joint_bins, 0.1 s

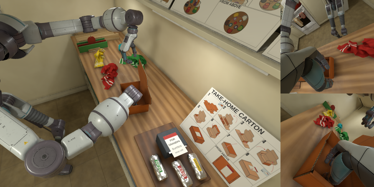R joints 90 35 -74 88 96 -54 -65, 768 -4 885, 28 11 -95, -20 98 6, 32, tips 18 30 154, 30 82 154, 5 83 155. L joints 105 41 -65 87 99 -103 -93, 755 216 1101, 33 14 -93, 69 64 34, 36, tips 21 -30 153, 30 -86 155, 6 -86 154. Torso joints 462. Base. Camera 748 -695 1659, 5 71 -70, 100 -6 2

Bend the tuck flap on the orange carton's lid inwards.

128 128 128 128 128 128 128 80 129 128 128 128 128 128 128 128 128 131 127 124 128 125 127 115 76 128 128 128 128 128 128 128 128 128 128 128 128 128
